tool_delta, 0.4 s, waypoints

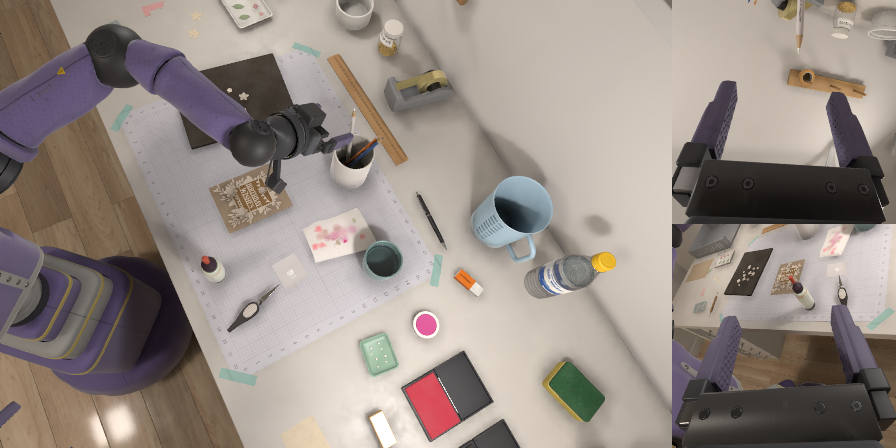R -264 552 -71, 57 26 78, 68 37 -63, 68. L 57 652 387, 64 55 53, -68 9 73, 68. Camera 1627, 10 95 31, 99 -10 0

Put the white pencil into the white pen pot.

done
